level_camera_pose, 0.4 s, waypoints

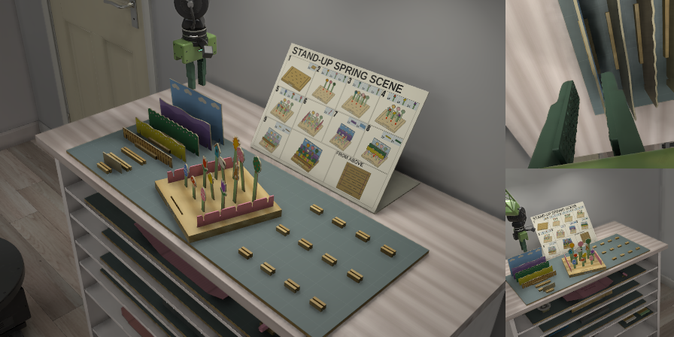R -145 659 1462, 0 100 0, -73 0 -69, 24. Base. Camera 806, 1 53 85, 100 -1 0
R464665616500600500427500431024 B500500500

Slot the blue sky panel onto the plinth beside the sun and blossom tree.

R464675616500600500427500431024
